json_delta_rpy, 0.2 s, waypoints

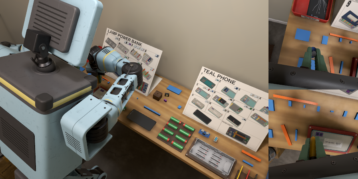R 423 118 91, 0 1 -100, 39 -92 -1, 13. L 434 318 86, 43 0 -90, 0 -100 0, 10. Base. Camera -218 -632 1075, 54 40 -75, 59 -81 -1

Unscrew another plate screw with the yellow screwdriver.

{"right": {"position": {"x": 0.5, "y": 0.4, "z": 0.5}, "rotation": {"roll": -0.2, "pitch": 0.1, "yaw": -28.8}, "grip": 0.00}, "left": {"position": {"x": 0.1, "y": -0.1, "z": 0.1}, "grip": 0.00}, "base": {"forward": 0.1, "left": 0.1, "turn_left": 0.0}}
